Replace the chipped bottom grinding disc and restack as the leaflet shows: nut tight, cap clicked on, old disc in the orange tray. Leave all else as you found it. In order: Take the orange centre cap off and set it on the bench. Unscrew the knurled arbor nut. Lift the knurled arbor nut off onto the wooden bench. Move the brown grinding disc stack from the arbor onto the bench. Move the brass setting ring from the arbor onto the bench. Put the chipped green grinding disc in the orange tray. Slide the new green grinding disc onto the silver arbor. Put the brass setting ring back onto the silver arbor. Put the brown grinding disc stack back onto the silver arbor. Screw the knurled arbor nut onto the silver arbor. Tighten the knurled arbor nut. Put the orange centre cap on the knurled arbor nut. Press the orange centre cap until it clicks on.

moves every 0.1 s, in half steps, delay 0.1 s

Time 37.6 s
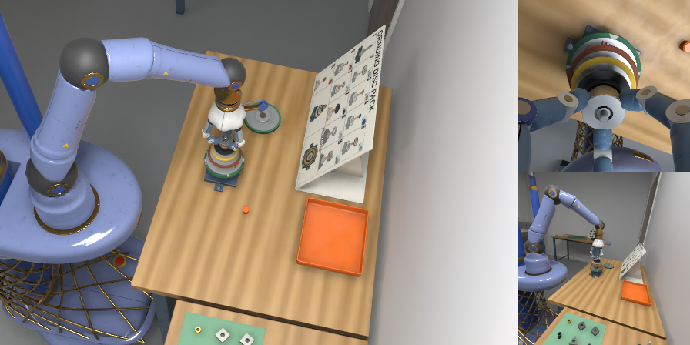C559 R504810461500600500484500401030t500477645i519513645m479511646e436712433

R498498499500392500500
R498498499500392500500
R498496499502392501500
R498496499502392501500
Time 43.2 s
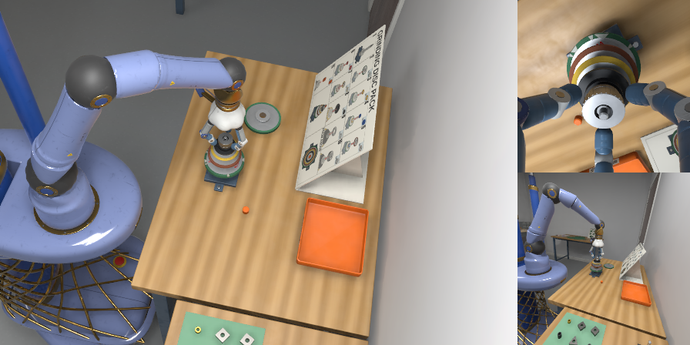C559 R503809461500600501599500514045t500470646i527515647m474516647e440712424

R500500500498608499500
R500500500498606499500
R501498498500606500500
R500498500500608500500
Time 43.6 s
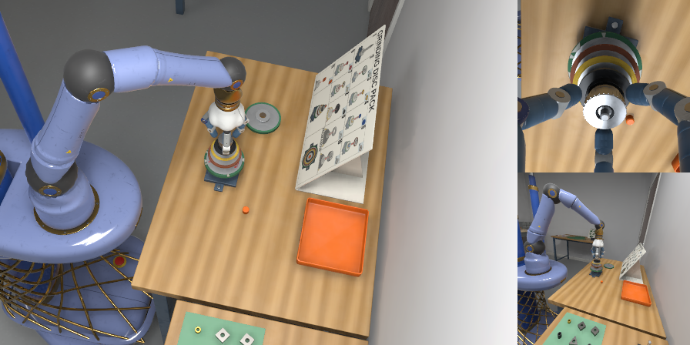C559 R504809461499600500579500439045t500470646i527515647m474516647e439712427

R500500500498606499500
R500500500498606499500
R500500500500606500500
R498500499500608500500
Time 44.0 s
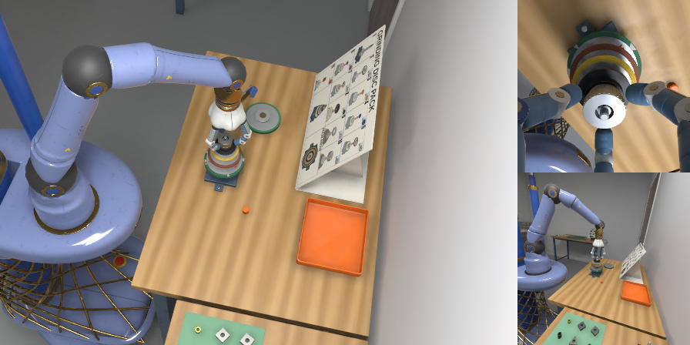C559 R504809461499600500511500401045t500470646i527515647m474516647e438712429

R498500499498606499500
R500500500498608499500
R500498500498602499500
R500498500500578500500
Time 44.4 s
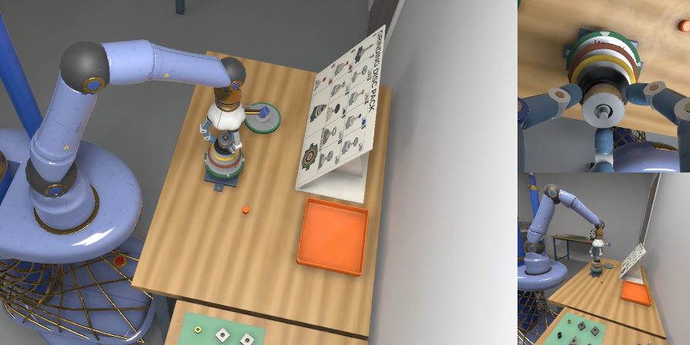C559 R503809461499600500445500416045t500470646i527515647m474516647e437712431

R500500500500552500500
R501502498500538500500e494502518
R500500500500524500500
hold
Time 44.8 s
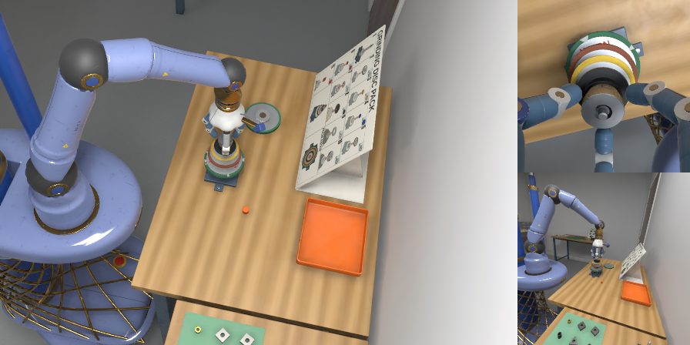C559 R504810461499600501412500452045t500470646i527515647m474516647e436712434

R501498498498502499500
hold
hold
R500500500500498500500i499499500m501499500
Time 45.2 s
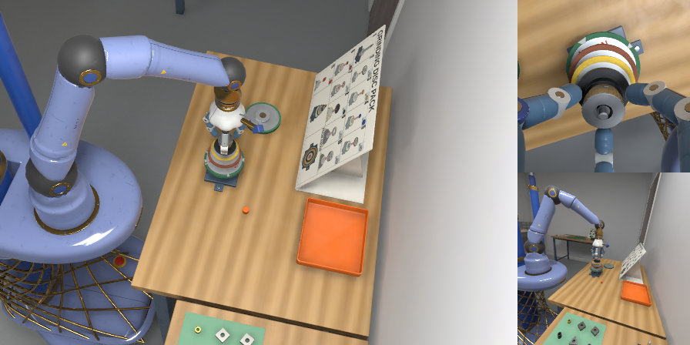C559 R504809461500600500411500454045t500470646i527515647m474516647e435712434

R500500500500496500500t500504500i495497500m504497500
R500500500500496500500
R498500499500494500500t500504500i495498500m504498500
R498500499500494500500t500504500i495497500m504498500
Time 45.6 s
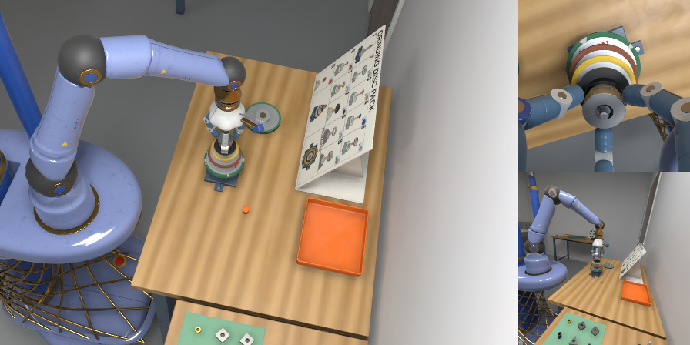C559 R504809461500600500412500452039t500472646i523513647m476514647e435712434

R500498500500492500500t500501500i499500500m504498500
R500498500502484501500i498499499m501499499
R500500500502474501500t500513494i482489490m517490491
R500500500500456500500t500526487i468481478m531483479
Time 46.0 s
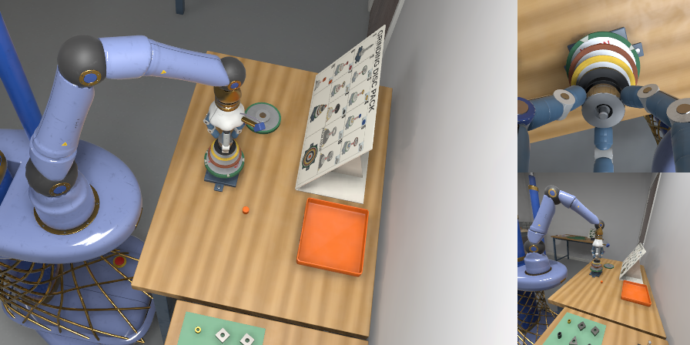C559 R504809461500600500416500445036t500473647i522513647m478512647e435712434

R500500500500438500500
R500498500500418500500i471481480m530485481
R500498500500402500500t500526487i468479477m533483478
R500498500500394500500t500529484i465477473m537482474
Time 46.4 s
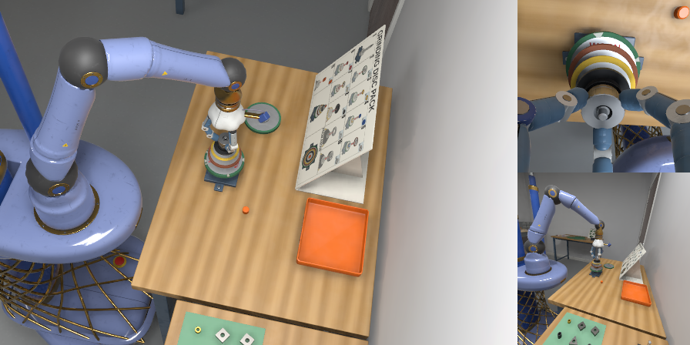C559 R504810461500600500448500415031t500476645i519513646m479510645e436712433

R499498502502392501500t500532481i463475468m540480469
R499498502502392501500
R498496499500392500500
R498496499500392500500
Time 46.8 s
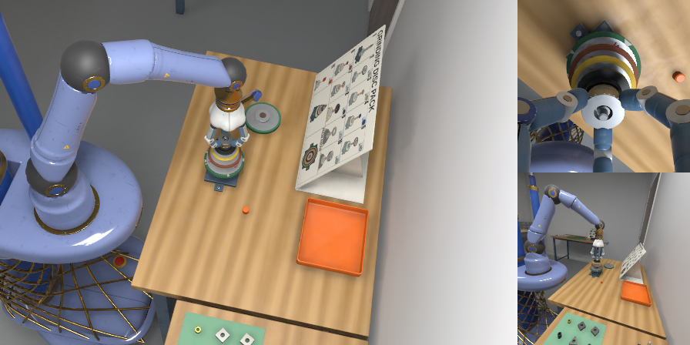C559 R504810461499600500524500403030t500477645i519513645m480511645e437712431

R500498500502392501500
R500498500502392501500
R497496500502394501500
R497496500500394500500
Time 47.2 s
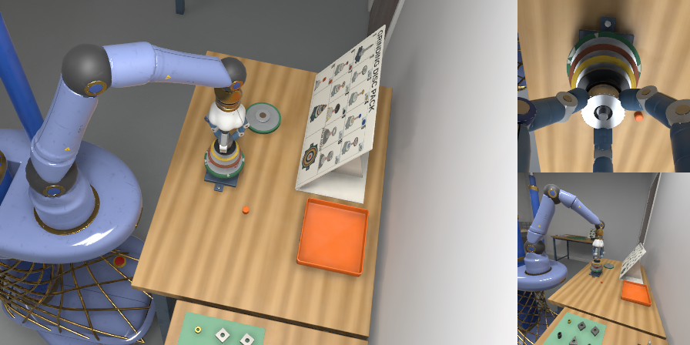C559 R504809461500600500591500459030t500477645i519513646m480511645e438712428

R498498499500392500500
R498496499502390501500
R498496499502392501500
R498498499500392500500i463474468m539480469
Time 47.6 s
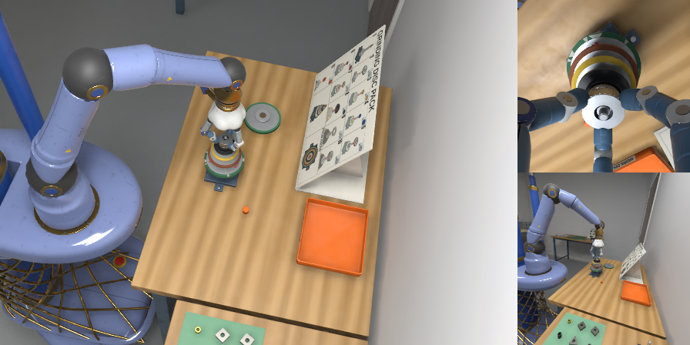C559 R504809461500600500596500528030t500477645i519513646m480511645e439712426

R498498499500392500500
R498496499502392501500
R498496499500394500500
R498498499500392500500
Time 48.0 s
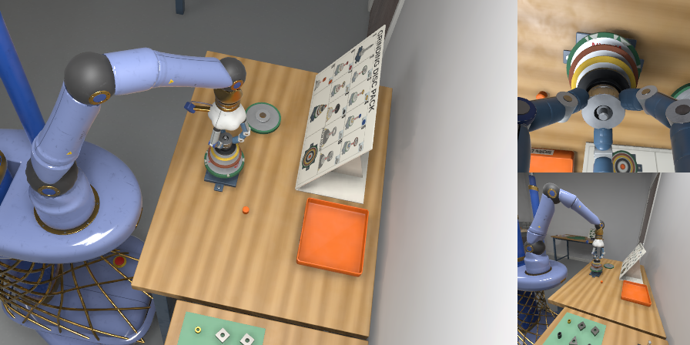C559 R504809461500600500547500588030t500477645i519512646m480511645e440712424

R500498500500392500500
R500496500500392500500
R498496499500392500500
R500498500500392500500i463474468m539481469
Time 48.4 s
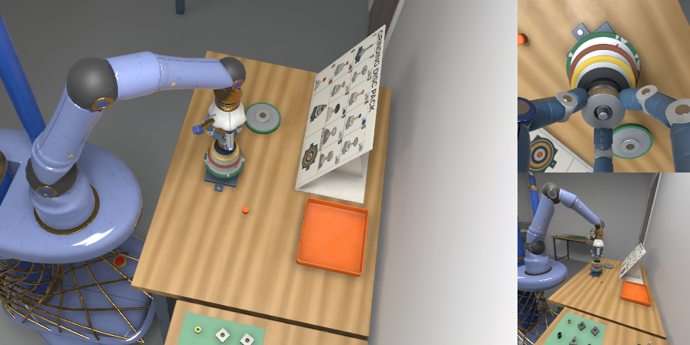C559 R504809461500600500470500595030t500477645i519512646m480511645e441713421

R500496500500392500500
R500496500500392500500
R500496500502392501500
R500494500502392501500e507504488
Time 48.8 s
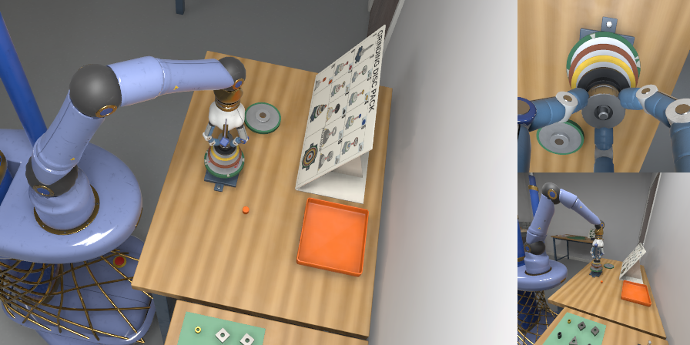C559 R504809461500600500410500544030t500477645i520512646m480511645e443714418

R500494500500392500500
R499494502500392500500
R498496499500396500500e521514461
R497500500502412501500e545534429
